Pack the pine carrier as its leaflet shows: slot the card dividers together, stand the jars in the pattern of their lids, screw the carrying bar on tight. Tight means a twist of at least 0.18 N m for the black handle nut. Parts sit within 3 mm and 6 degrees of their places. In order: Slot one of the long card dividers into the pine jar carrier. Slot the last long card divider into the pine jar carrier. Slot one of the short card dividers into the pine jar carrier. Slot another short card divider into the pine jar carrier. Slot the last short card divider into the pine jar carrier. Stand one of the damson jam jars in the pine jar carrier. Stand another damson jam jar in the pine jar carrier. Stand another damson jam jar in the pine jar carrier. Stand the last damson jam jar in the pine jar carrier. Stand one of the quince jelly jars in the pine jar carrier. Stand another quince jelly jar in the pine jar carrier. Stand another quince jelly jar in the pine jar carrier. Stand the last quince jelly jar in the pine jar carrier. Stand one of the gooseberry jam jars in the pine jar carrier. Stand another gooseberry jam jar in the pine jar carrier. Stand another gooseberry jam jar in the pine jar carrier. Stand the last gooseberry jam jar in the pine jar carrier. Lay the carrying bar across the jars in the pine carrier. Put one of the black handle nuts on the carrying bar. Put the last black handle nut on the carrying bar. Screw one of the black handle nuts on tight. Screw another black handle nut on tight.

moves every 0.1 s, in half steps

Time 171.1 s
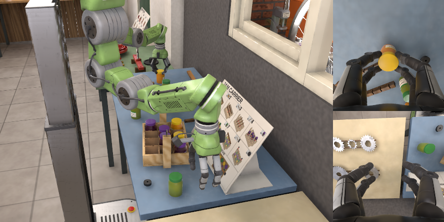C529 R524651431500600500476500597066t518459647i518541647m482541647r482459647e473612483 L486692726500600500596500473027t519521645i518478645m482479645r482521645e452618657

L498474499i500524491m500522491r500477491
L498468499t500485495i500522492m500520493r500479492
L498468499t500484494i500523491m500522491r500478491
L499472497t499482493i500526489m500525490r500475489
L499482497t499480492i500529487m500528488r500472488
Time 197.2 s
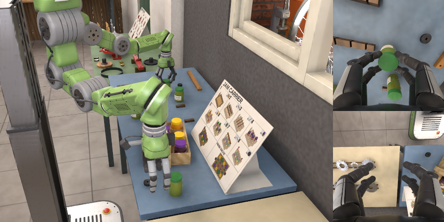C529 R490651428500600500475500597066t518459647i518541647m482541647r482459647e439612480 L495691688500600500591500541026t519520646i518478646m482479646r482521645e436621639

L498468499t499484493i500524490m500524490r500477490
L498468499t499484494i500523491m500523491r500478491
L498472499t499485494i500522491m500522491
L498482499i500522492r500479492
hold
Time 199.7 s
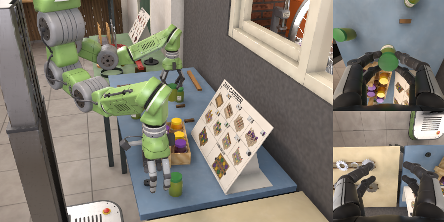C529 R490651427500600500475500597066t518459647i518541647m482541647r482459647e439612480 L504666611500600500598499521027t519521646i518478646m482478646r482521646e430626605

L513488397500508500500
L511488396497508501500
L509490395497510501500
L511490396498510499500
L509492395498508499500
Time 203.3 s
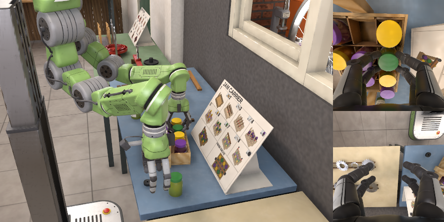C529 R490651427500600500475500597066t518459647i518541647m482541647r482459647e439612480 L509690556500600499600500507031t519523646i518476646m482477646r482523646e436630583

Lt500502500i500498500m500498500r500502500
L496494503t500506500i500494500m500495500r500505500
L496472503t500513500i500487500m500487500r500513500
L498450504t500516500i500483500m500484500r500517500
L502440510i500488500m500488500r500513500
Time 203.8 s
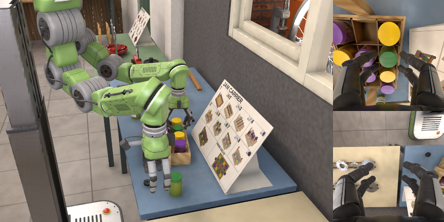C529 R490651427500600500475500597066t518459647i518541647m482541647r482459647e439612480 L509685556501600499600499507055t519535646i518465646m482465647r482534646e436630583

L504442524i500494500r500507500
L510450547
L515460570
L517470591
L515478605
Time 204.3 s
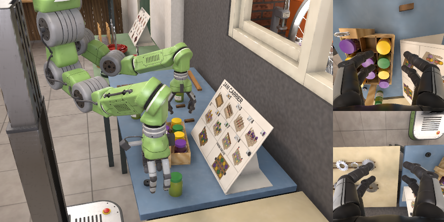C529 R490651427500600500475500597066t518459647i518541647m482541647r482459647e439612480 L513673571501600499600499507066t519541646i518459646m482459647r482541646e439626589

L508488611
L503496611
L500502612
L498506613
L496508612
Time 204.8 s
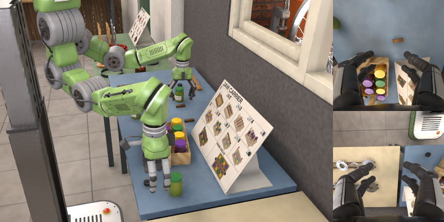C529 R490651427500600500475500597066t518459647i518541647m482541647r482459647e439612480 L515672601500600499600500507066t519541646i518459646m482459647r482541646e439626601

L494508611
L495508614
L495510614
L496510612503500499500
L494512611
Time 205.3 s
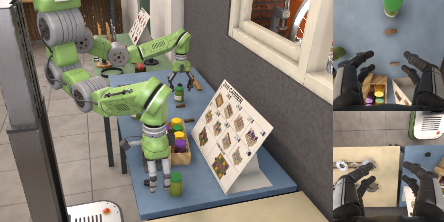C529 R490651427500600500475500597066t518459647i518541647m482541647r482459647e439612480 L514675631500600499600500507066t519541646i518459646m482459647r482541646e440624613

L494512611
L493516608
L495520596
L496524581
L496528554
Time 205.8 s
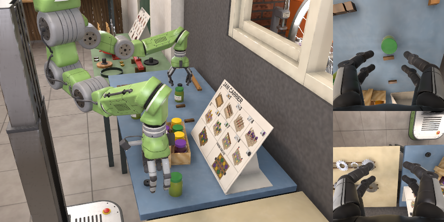C529 R490651428500600500475500597066t518459647i518541647m482541647r482459647e439612480 L514680658500600499600500507066t519541646i518459646m482459647r482541646e444620625

L497530528
L497520510
hold
hold
hold
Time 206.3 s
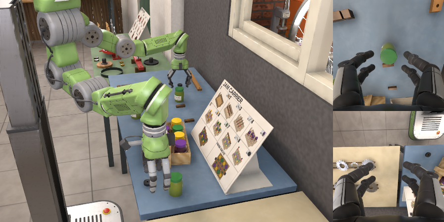C529 R490651427500600500475500597066t518459647i518541647m482541647r482459647e439612480 L513685661500600500600500507066t519541646i518459646m482459647r482541646e444620627

L498514499t500497500i500503500m500503500r500497500
L500528500t500491500i500508500m500508500r500492500
L499530502t500488500i500512500m500512500r500488500
L499526502t500488500i500512500m500512500r500488500
L496518500t500488500i500512500m500512500r500488500
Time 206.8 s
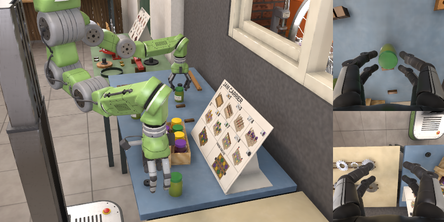C529 R490651428500600500475500597066t518459647i518541647m482541647r482459647e439612480 L514691662500600500600500507044t519530646i518469647m482470647r482531646e445621627

L496508498t500496500i500504500m500504500r500496500
Lt500493498i500511497m500512497r500489497
Lt500484494i500524491m500524491r500477491
Lt499483494i500525491m500524491r500476491
Lt499483494i500524491m500523491r500477491
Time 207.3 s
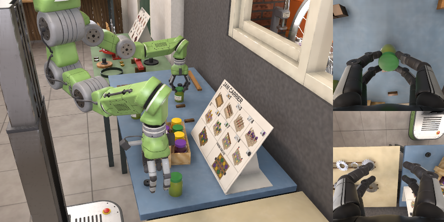C529 R490651428500600500475500597066t518459647i518541647m482541647r482459647e439612480 L514692661500600500600500507028t519522645i518478645m482479645r482521645e445621627

L499492502t499483494i500524491m500523491r500476491
L497484501i500523491m500522491r500478492
L497474501t499485494r500479492
L498468499i500522492m500520493
L497468501i500523491m500521492
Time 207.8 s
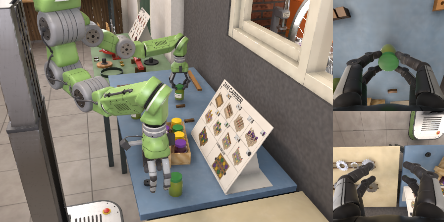C529 R490651428500600500475500597066t518459647i518541647m482541647r482459647e439612480 L514688661500600500600500507027t519522646i518478645m482479645r482521645e444621627

L498472499t500482493i500526490m500524490r500476490
L497484501t500480492i500528488m500527488r500473489
Li500529487m500528487r500472488
Lm500527488
Lt499481492r500473488
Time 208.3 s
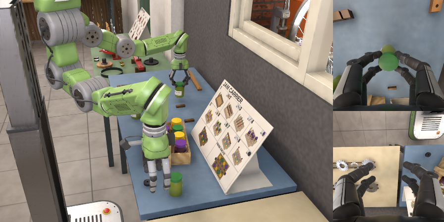C529 R490651428500600500475500597066t518459647i518541647m482541647r482459647e439612480 L514685662500600500600500507027t520521645i518478645m482480645r482521645e444620627

L496494498i500527488m500526488r500474489
L497476492
L495458482t499482493i500527489m500525489r500475489
L495452462
L494458439
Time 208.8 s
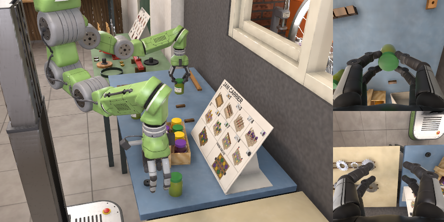C529 R490651428500600500475500597066t518459647i518541647m482541647r482459647e439612480 L513677656501600500600499507027t519521645i518478645m482479645r482521645e443621624

L495466415
L492472400
L491476393
L492480391499500502500
L492482389
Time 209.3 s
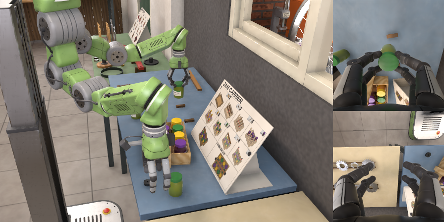C529 R490651427500600500475500597066t518459647i518541647m482541647r482459647e439612480 L511670628501600501600499507027t519521645i518478645m482480645r482521645e438624612

L492482391
L492484391
L492486391
L492486391
L489486392
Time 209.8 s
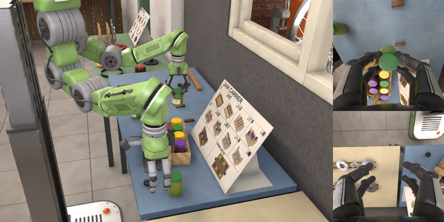C529 R490651427500600500475500597066t518459647i518541647m482541647r482459647e439612480 L509667599500600501600500507027t519521645i518478645m482480645r482521645e435625600

L488486394
L488486394
L486488393
L482488393
L479488394
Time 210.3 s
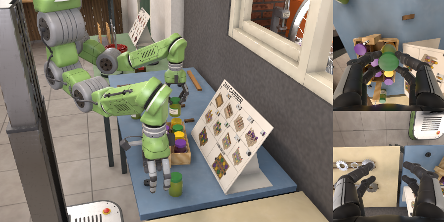C529 R490651427500600500475500597066t518459647i518541647m482541647r482459647e439612480 L506664569500600501600500507027t519521645i518478645m482480645r482521645e434625589

L479488394
L476492395
L476492395
L476494395
L476496396
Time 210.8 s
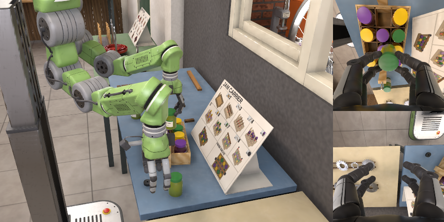C529 R490651427500600500475500597066t518459647i518541647m482541647r482459647e439612480 L500663540500600501600500507027t519521645i518478645m482480645r482521645e435623577

L476502410
L481508426
L486518453
L492522476
L496516494
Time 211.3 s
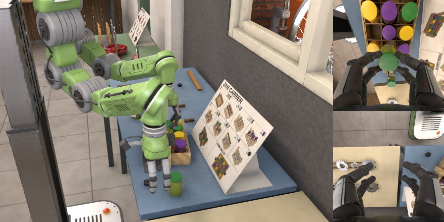C529 R490651427500600500475500597066t518459647i518541647m482541647r482459647e439612480 L496667525500600501600500507027t519521645i518478645m482480645r482521645e435623569

hold
L496498503
hold
hold
hold
L497508501
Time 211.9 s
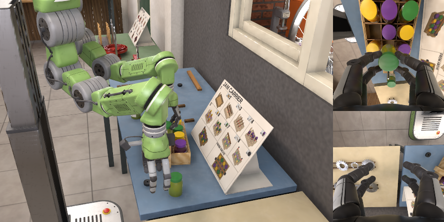C529 R490651427500600500475500597066t518459647i518541647m482541647r482459647e439612480 L496668525500600500600500507027t519521645i518478645m482480645r482521645e435624569

L497520501498500499500
L498534504
L498546504i501526489m501525490r501475490
L496550503
L496548500
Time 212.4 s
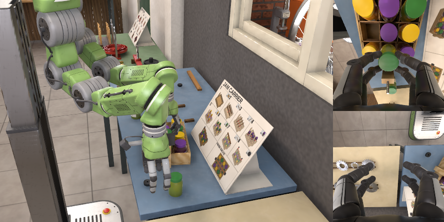C529 R490651427500600500475500597066t518459647i518541647m482541647r482459647e439612480 L496678525500600500600500507027t519521645i518478645m482480645r482521645e434627570

L497544501
L497538501
L496532503i501526489m501524490r501476490
L496524503
L498516504
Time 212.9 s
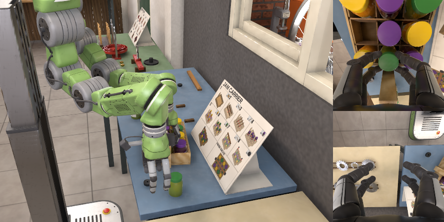C529 R490651427500600500475500597066t518459647i518541647m482541647r482459647e439612480 L496689525500600500600500507027t519521645i518478645m482480645r482521645e433630570

L497508501
L497502501
hold
Lt499483493i501526489m501524490r501476490
Li501526489m501524490r501476490
R497494501 Lt499487495i501520493m501519493r501481493
R497478505 Lt500495498i500507498m500507498r500493498
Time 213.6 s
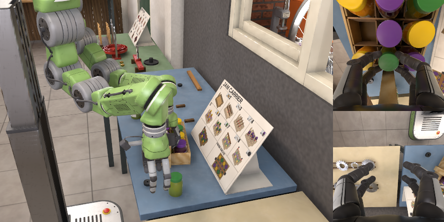C529 R490651427500600500475500597066t518459647i518541647m482541647r482459647e439612480 L496690525500600499600500507027t519521646i518478646m482479646r482521645e433630570

R499462511 Lt500501500i500499500m500499500r500501500
R503470521 Lt500501500i500499500m500499500r500501500
R506490532 Lt500501500i500499500m500499500r500501500
R512514553 Lt500502500i500498500m500498500r500501500
R518534571 L497492501t500505500i500494500m500493500r500505500
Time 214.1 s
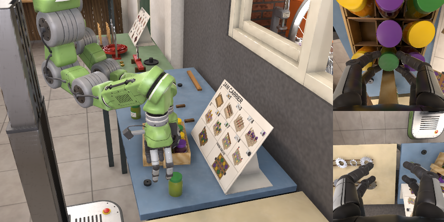C529 R492647435500600500475500597066t518459647i518541647m482541647r482459647e438610484 L496690525500600499600500507032t520524646i518476646m482477646r482524646e433630570

R522552582 L497472501t499513500i500486500m500485500r500513500
R524560588e489542535 L497452505t499516500i500483500m500483500r500518500
R524564588e487542536 L496446516i500488500m500488500r500513500
R524564588e489544530 L496446531t500505500
R524568588e491548527 L491454558502498501500t500501501r500502501
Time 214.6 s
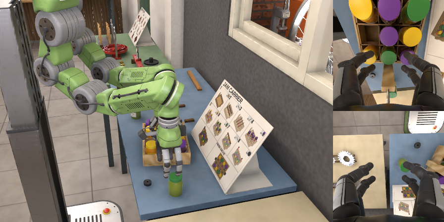C529 R500663457500600500475500597066t518459647i518541647m482541647r482459647e435622493 L496679529501600499600499507066t519541646i518459646m482460646r482540646e432629572

R523566585e493544523 L490460584
R520566577e495538520 L487470603501498503500e490506524
R516564566 L486476609501498503500e478512549
R510558543 L486480614500496500500
R504548520 L485482615502496501500
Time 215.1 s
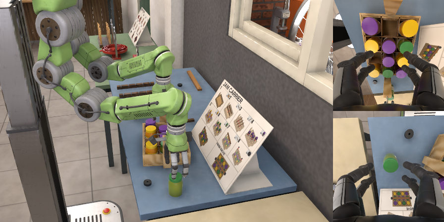C529 R505681475499600500475500597066t518459647i518541647m482541647r482459647e433631499 L494671555501600499600499510066t519541647i518459646m482459646r482541647e425632585

R499526506 L482484612
L482486612504498502500
R498498499 L482488614502496501500
L479490615502496501500
R499498502 L476494615
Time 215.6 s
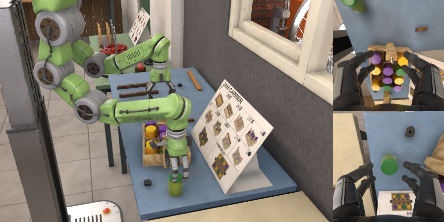C529 R505685476500600500475500597066t518459647i518541647m482541647r482459647e432633499 L490667584501600499599499513066t519541647i518459646m482459646r482541647e417631596

L474496615502498501500
L473496614502496501500
L473496614
L471498613504498502500
L467498611504496502500
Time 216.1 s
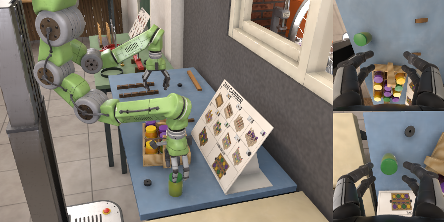C529 R506685476500600500475500597066t518459647i518541647m482541647r482459647e432633499 L483666615501600499599499515066t519541647i518459646m482459646r482541647e411629603

L465496612502496501500
L461494610
L456492607502498501500
L450492605502496501500
L444490599502496501500
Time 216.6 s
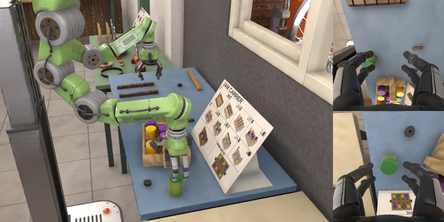C529 R506685476500600500475500597066t518459647i518541647m482541647r482459647e432633499 L473664643501600499598500518066t519541647i518459646m482459646r482541647e408627610

L439486597
L433482594502498501500
L429482590502496501500
L424482585
L422482582502496501500
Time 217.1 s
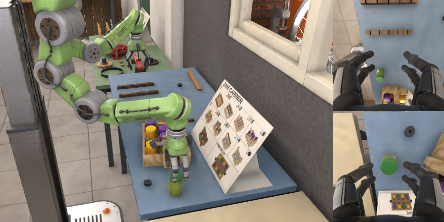C529 R506685476500600500475500597066t518459647i518541647m482541647r482459647e432633499 L456660668501600499598499521066t519541647i518459646m482459646r482541647e405622616

L418480580
L417480577503496504500
L415480576
L416478575502498501500
L419478574502498501500
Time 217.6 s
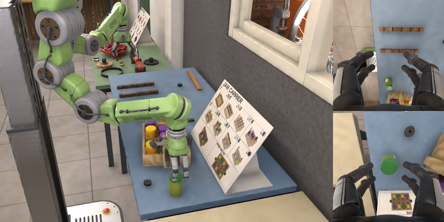C529 R506685476500600500475500597066t518459647i518541647m482541647r482459647e432633499 L434655689500600499597500523066t519541647i518459646m482459646r482541647e402616624

L421480570502498501500
L434484557
L454488540
L475492519
L491496505
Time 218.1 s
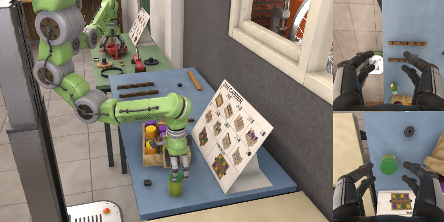C529 R506685477500600500475500597066t518459647i518541647m482541647r482459647e433633499 L420651703500600500597500524066t519541647i518459646m482459646r482541647e400612632

hold
hold
hold
hold
L499500497
hold
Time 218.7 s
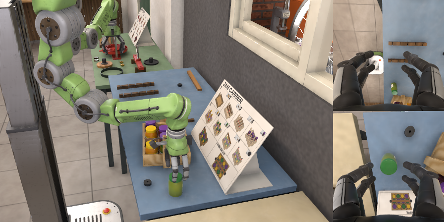C529 R506685476500600500475500597066t518459647i518541647m482541647r482459647e433633499 L420651703500600500597500524066t519541647i518459646m482459646r482541647e400612632

hold
hold
R496514498t500506500i500494500m500494500r500506500e500514500
R496528498t500511500i500489500m500489500r500511500
R496530498t500512500i500488500m500488500r500512500
R498524499500500500500t500512500i500488500m500488500r500512500
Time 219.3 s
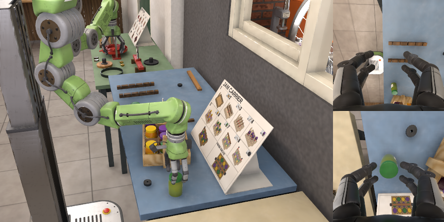C529 R505689476500600500475500597048t518468647i518532647m482532647r482468647e432635499 L420651703500600500597500524066t519541647i518459646m482459646r482541647e400612632

R498520499t500512500i500488500m500488500r500512500
R498510499t500507498i500489497m500489497r500511497
Rt500501500i500498500m500498500r500502500
Rt500504499i500495499m500495499r500504499
Rt500512497i500485496m500486496r500515496
Rt500517494i500476491m500477491r500523491
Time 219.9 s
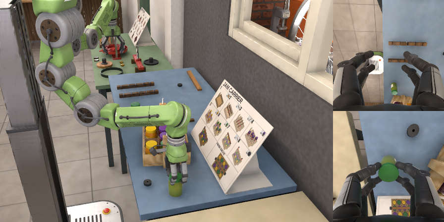C529 R505692476500600500475500597029t519478646i518523647m482522646r482479646e432636499 L420651703500600500597500524066t519541647i518459646m482459646r482541647e400612632

R499494497r500522492
R498486499t500513495i500480493m500481493r500519493
R498476499
R498470499t499511496i500483494m500484494r500516494
R498468499m500485495r500515495
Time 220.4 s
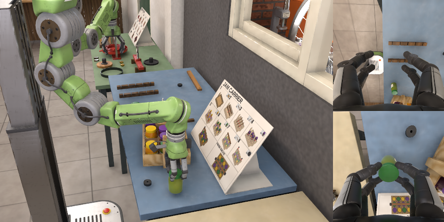C529 R505687476500600500475500597028t519479646i518522646m482522646r482479646e432635499 L420651703500600500597500524066t519541647i518459646m482459646r482541647e400612632

R498472499t499512496i500482494m500483494r500517494
R499484497t500514495i500480493m500481493r500519493
R499494497t500515495i500478492m500479492r500521492
hold
hold
R500474504i500479492m500480493r500520493
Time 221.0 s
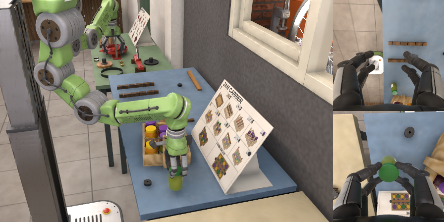C529 R505685476500600500475500597028t519479646i518522646m482521646r482479646e432634499 L420651703500600500597500524066t519541647i518459646m482459646r482541647e400612632

R503452513
R505448529500502500500
R507458548t499513495i500480493m500481493r500519493
R514462572502504501500
R520464590502506501500
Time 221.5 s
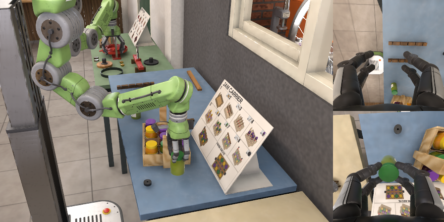C529 R508673487500600500477500597028t519479646i518522646m482522646r482479646e434630501 L420651703500600500597500524066t519541647i518459646m482459646r482541647e400612632

R523468598500506500500
R519472601500508500500
R511476604502508501500e515484523 Le500502500
R500478603503508499500
R481484598503506499500
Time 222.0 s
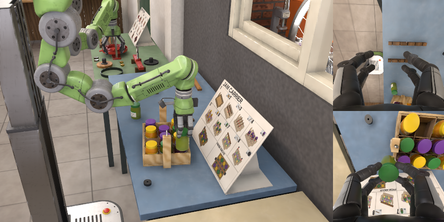C529 R512666515500600499484501599028t519479646i518522646m482522646r482479646e439626507 L420651703500600500597500524066t519541647i518459646m482459646r482541647e400613632

R464488587503506499500
R443490574502506501500
R427490562502506501500
R412492546502506501500
R405492533502506501500
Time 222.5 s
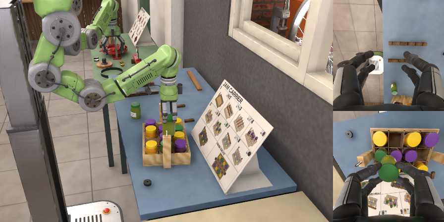C529 R497664534500600500490500599028t519479646i518522646m482522646r482479646e428628509 L420651703500600500597500524066t519541647i518459646m482459646r482541647e400613632

R413498522502504501500
R430506515
R455518509501502503500
R476526504
R489518499
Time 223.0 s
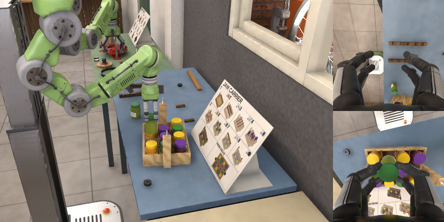C529 R481667539500600500493500600028t519479646i518522646m482522646r482479646e417631505 L420651703500600500597500524066t519541647i518459646m482459646r482541647e400613632

R497506496
hold
hold
hold
hold
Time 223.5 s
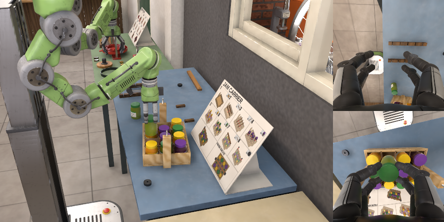C529 R481668539500600500493500600028t519479646i518522646m482522646r482479646e417632505 L420651703500600500597500524066t519541647i518459646m482459646r482541647e400613632

hold
R499498497
hold
R497498496
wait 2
R499508497
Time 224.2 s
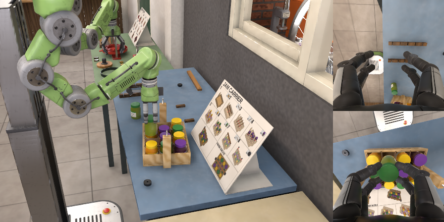C529 R481668539500600500493500600028t519479646i518522646m482522646r482479646e417632505 L420651703500600500597500524066t519541647i518459646m482459646r482541647e400613632

R499520497
R499536497e491516496
R499548497
R497552496
R497548496501500498500
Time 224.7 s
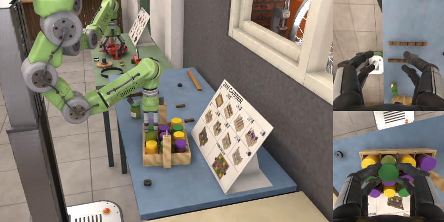C529 R481680539499600500492500600028t519479646i518522646m482522646r482479646e415637504 L420651703500600500597500524066t519541647i518459646m482459646r482541647e400613632

R496544498
R498540499
R499532497
R499524497
R497516496
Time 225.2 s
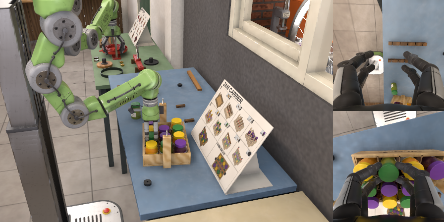C529 R481689539500600500493500600028t519479646i518522646m482522646r482479646e414641504 L420651703500600500597500524066t519541647i518459646m482459646r482541647e400613632

R496510498
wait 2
R499500497
hold
Rt500510497i500484495m500486496r500514496
Rt500504499i500495499m500495499r500505499
Rt500499500i500501500m500501500r500499500
Rt500499500i500501500r500499500
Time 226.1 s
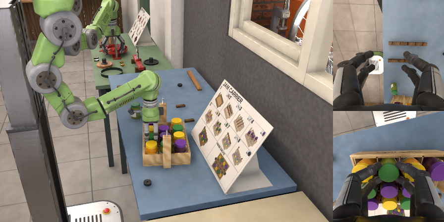C529 R481690539500600500492500600031t519477646i518524647m482523647r482478647e414641503 L420651703500600500597500524066t519541647i518459646m482459646r482541647e400613632

Rt500498500i500501500m500501500r500498500
Rt500498500i500502500m500502500r500498500
R499496497t500494500i500506500m500506500r500494500
R499474497t500488500i500513500m500513500r500486500
R498452499t500485500i500517500m500517500r500482500
R495442506i500512500m500512500r500487500
